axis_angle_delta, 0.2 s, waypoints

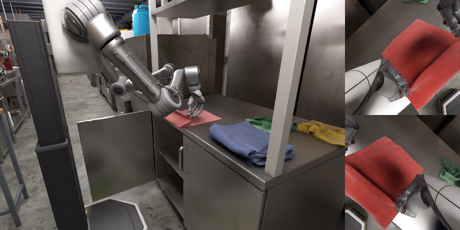R 576 -97 923, -46 -4 -89, 88 9 -46, 0, tips 16 38 135, 25 54 136, 7 55 134, -11 51 132. L 565 136 921, -45 5 -89, -88 10 46, 0, tips 17 -39 135, 25 -55 136, 8 -57 136, -11 -51 132. Base. Camera 15 -986 1280, 42 85 -32, 89 -45 -2

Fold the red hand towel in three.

right position: 1.1 0.0 -1.6; rotation: -0.21 0.98 0.00 2.7; gripper: 0.0; thumb: 0.5 3.9 -1.9; index: -0.6 -2.2 -1.1; middle: -0.2 -1.0 -0.5
left position: 0.9 0.0 -1.5; rotation: 0.10 0.99 0.01 2.9; thumb: 0.5 -3.9 -1.9; index: -0.6 2.1 -1.0; middle: -0.2 1.3 -0.6; ring: 0.0 -0.1 0.0
base: 0.0 0.0 0.0
